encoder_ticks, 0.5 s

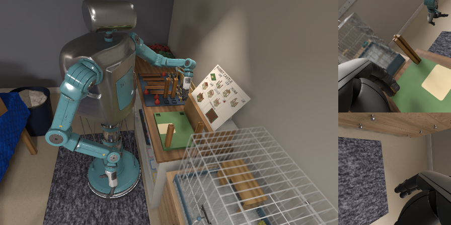R joints -22 22 -16 94 -15 -75 52, 156 -361 732, -53 -18 -83, 74 -57 -35, 96, tips 15 -12 123, 21 106 124, 4 106 125. L joints 30 46 -19 102 81 -85 -46, 428 259 1057, 0 0 -100, -28 96 0, 45, tips 15 -17 125, 21 -77 126, 4 -77 125. Torso joints 450. Base. Camera 493 -785 1774, -10 75 -65, 95 26 15
1803,2301,1862,3117,1877,1189,2645,96,15,-12,123,21,106,124,4,106,125,2388,2567,1829,3212,2967,1075,1527,45,15,-17,125,21,-77,126,4,-77,125,450,0,0,2048

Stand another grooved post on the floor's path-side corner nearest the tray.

1803,2301,1862,3117,1876,1189,2645,96,15,-12,123,21,106,124,4,106,125,2389,2567,1829,3212,2967,1075,1527,45,15,-17,125,21,-76,126,4,-77,125,450,-39,71,2107
